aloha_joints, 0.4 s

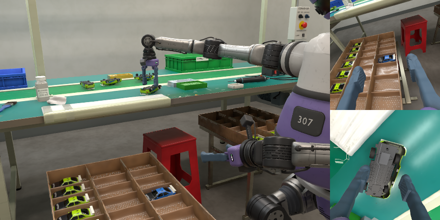R joints 103 80 -94 51 -94 98 -59, 389 -757 808, 0 -1 -100, 49 -87 1, 56. L joints 71 37 -90 96 137 -26 110, 501 -13 731, 9 -93 -35, -100 -9 0, 78. Torso joints 19. Camera 963 601 1074, -42 -87 -27, -90 44 -2
[1.236, 0.651, -1.574, 1.673, 2.385, -0.453, 1.922, 0.78, 1.799, 1.400, -1.640, 0.893, -1.649, 1.716, -1.023, 0.56, 0.019]

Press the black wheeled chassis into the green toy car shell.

[1.236, 0.651, -1.574, 1.673, 2.385, -0.453, 1.922, 0.78, 1.799, 1.397, -1.639, 0.893, -1.650, 1.718, -1.020, 0.18, 0.019]
